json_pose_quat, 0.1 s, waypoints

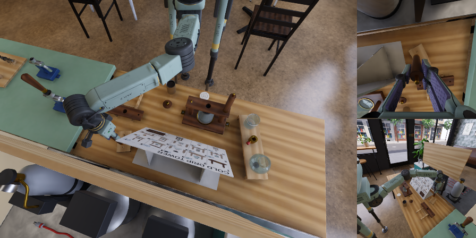R 864 -134 174, 0 0 -100, -12 -99 0, 24. Base. Camera 968 213 843, -36 -15 -92, -32 95 -3
{"arm": {"position": [0.864, -0.134, 0.174], "rotation": [0.002, 0.998, -0.061, 0.001], "gripper": 0.024}, "base": [0.000, 0.000, 0.000]}

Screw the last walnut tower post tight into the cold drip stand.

{"arm": {"position": [0.782, -0.093, 0.225], "rotation": [0.001, 0.978, 0.210, -0.001], "gripper": 0.016}}
